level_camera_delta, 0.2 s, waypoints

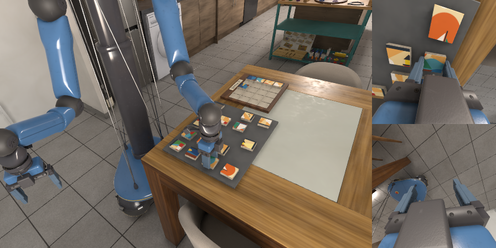R -522 597 421, 0 100 0, -87 0 -49, 94. L 43 663 573, 0 100 0, -56 0 -83, 49. Base. Camera 1452, -5 64 77, 100 8 0

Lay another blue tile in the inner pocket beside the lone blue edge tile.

R499500500 L504488507500500500487 B500500500
